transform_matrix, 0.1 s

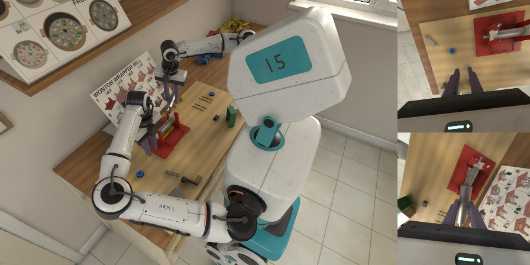R 547 -162 1067, 8 -3 -100, 95 30 6, 31. L 459 108 1049, 0 0 -100, 0 -100 0, 26. Base. Camera 32 453 1773, 33 -55 -77, -86 -52 0
right matrix: -0.293 0.953 0.075 0.547 0.955 0.296 -0.026 -0.162 -0.047 0.065 -0.997 1.067; gripper: 0.031
left matrix: 1.000 0.000 0.004 0.459 0.000 -1.000 -0.001 0.108 0.004 0.001 -1.000 1.049; gripper: 0.026
base: 0.000 0.000 0.000

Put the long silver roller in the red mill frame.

right matrix: -0.096 0.991 0.093 0.553 0.995 0.097 -0.010 -0.107 -0.019 0.091 -0.996 1.047; gripper: 0.022
left matrix: 1.000 0.000 0.004 0.459 0.000 -1.000 -0.003 0.108 0.004 0.003 -1.000 1.049
